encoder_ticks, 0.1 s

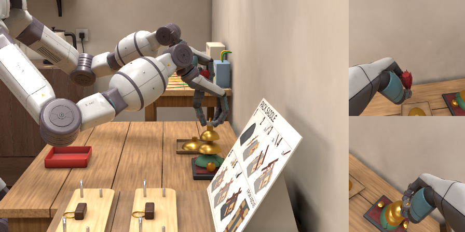R joints 61 26 -28 96 23 -82 27, 827 -192 179, 1 0 -100, 100 2 1, 17, tips 24 37 152, 35 75 155, 8 74 154. L joints 68 29 -34 95 39 -73 48, 856 113 254, 4 -40 -91, -100 -9 -1, 0, tips 22 -45 152, 24 -74 154, 9 -56 79. Torso joints 467. Base. Camera 492 -1942 590, 12 97 -22, 99 -12 0
2736,2348,1728,3144,2313,1114,2357,17,24,37,152,35,75,155,8,74,154,2820,2378,1665,3126,2496,1222,2591,0,22,-45,152,24,-74,154,9,-56,79,467,0,0,2048

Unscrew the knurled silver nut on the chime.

2736,2348,1729,3144,2314,1114,2358,12,25,37,152,34,76,155,8,74,153,2821,2378,1665,3127,2496,1222,2591,0,26,-65,145,27,-54,146,9,-56,78,467,0,0,2048
